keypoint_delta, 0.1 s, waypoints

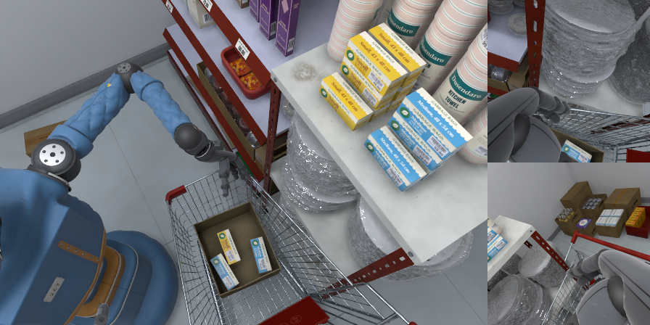R -188 624 -2, 23 48 85, 83 36 -42, 96, tips 17 -13 122, 29 106 123, 6 107 125, -18 107 121. L -46 997 398, 31 63 -72, -47 -56 -69, 96, tips 17 13 122, 29 -106 123, 6 -107 125, -18 -107 121. Camera 1948, -2 90 43, 100 2 0

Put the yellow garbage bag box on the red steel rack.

R499500500500500500500500500 L524585452458532514477517511
